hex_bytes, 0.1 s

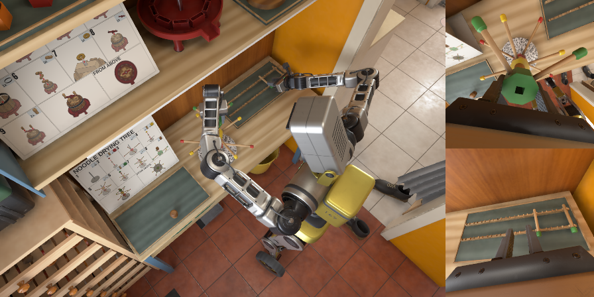R 231 1335 1046, -55 64 53, 70 0 72, 26. L -58 1166 704, 1 100 0, 99 -1 13, 60. Base. Camera 1471, -2 90 44, 100 2 0

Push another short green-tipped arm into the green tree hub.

7A389E8817C37F683EC468027FF80780F8076978C9800800800
